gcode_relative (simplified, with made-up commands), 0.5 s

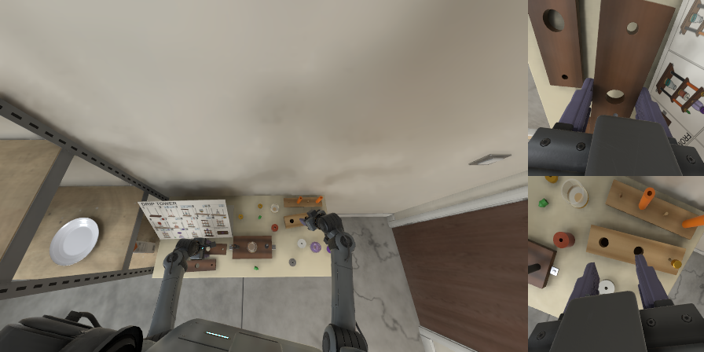R 424 -166 202, 24 24 -94, 71 -71 0, 49. L 188 317 64, 3 -14 -99, 99 16 1, 56. Base. Head 11 66. Camera 218 11 1088, 40 8 -91, 19 -98 0

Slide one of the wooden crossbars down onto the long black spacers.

T2 G91 G1 X-23.1 Y-26.6 Z62.8 A0.1 B0.0 C0.5 S45.6
